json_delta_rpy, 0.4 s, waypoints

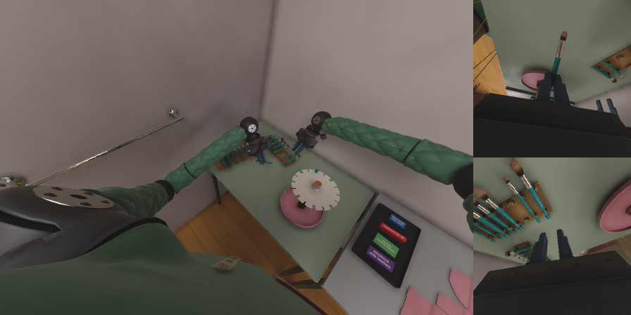R 821 -50 897, -24 29 -93, -78 -63 0, 20. L 665 102 912, -14 -46 -88, 96 -29 0, 8. Base. Camera 137 29 1565, 59 25 -77, 38 -92 0

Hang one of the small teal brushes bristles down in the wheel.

{"right": {"position": {"x": 73.4, "y": 84.3, "z": -50.0}, "rotation": {"roll": -14.9, "pitch": -11.9, "yaw": 9.5}}, "left": {"position": {"x": 4.9, "y": -116.9, "z": 20.0}, "rotation": {"roll": -30.0, "pitch": 8.8, "yaw": 2.3}, "grip": 0.06}, "base": {"forward": 0.0, "left": -0.1, "turn_left": 0.0}}
